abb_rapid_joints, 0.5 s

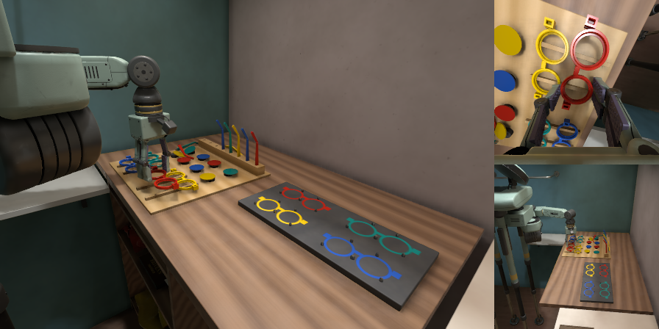R joints -112 97 80 137 78 91 51, 463 217 860, 0 0 -100, -98 -22 0, 55. Torso joints 619. Base. Camera 207 -403 1135, 64 67 -37, 73 -68 3
MoveAbsJ [-111.9,97.3,80.0,137.0,77.6,91.5,51.3], vmax, fine, tool0;
g_MoveTo 54.8;
Set_torso [618.9];
Set_base [0.0,0.0,0.0];

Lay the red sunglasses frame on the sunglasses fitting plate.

MoveAbsJ [-90.3,102.2,80.0,132.7,74.1,89.0,33.6], vmax, fine, tool0;
g_MoveTo 49.0;
